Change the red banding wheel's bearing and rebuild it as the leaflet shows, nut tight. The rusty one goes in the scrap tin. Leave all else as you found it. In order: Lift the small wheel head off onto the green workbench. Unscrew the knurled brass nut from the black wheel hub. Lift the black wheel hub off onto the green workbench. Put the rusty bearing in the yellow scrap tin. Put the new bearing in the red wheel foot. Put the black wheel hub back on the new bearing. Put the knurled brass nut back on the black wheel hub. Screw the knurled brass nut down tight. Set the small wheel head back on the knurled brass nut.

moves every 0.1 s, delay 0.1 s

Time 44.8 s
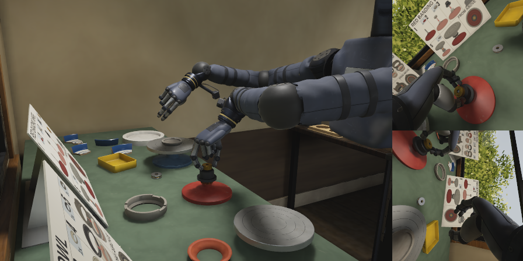C514 R470555530434575505484493402044t515517624i524576625m506576625r490541565l478539559e572531590 L507582477500600500596500528033t514478624i524430625m506429625r490457556l478459551e542526404

L500500499500553500500r500502507
L500500500500551500500r500501505l500500505e507492464
L500500499500548499500
L499500499500543499500r500500502l501501502
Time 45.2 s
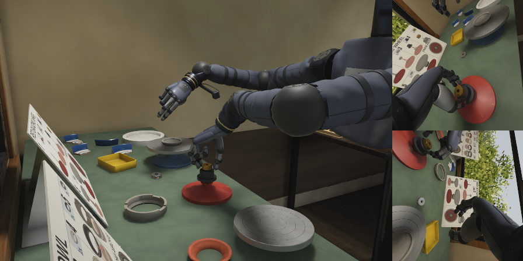C514 R470555530434575505484493402044t515517624i524576625m506576625r490541565l478539559e572531590 L507583477499600499588500452036t515479624i523428625m506427625r490460564l479461556e545524386

L499500499501538499500r500500501l501500501
L499499500501535500500
L499499500501535500500
L499500500501535499500
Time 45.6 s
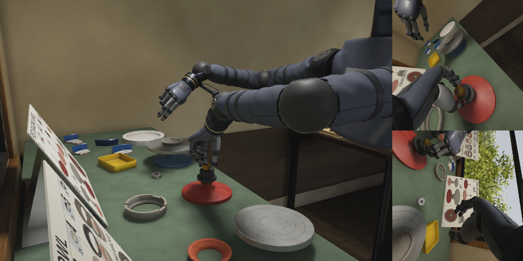C514 R470555530434575505484493402044t515517624i524576625m506576625r490541565l478539559e572531590 L507583476499600499545500411036t515479624i523428625m506427625r490460566l479461559e546521381

L499501500500536499500e497509514
L500501500500540500500
L500500500500545500500
L500500500500549500500
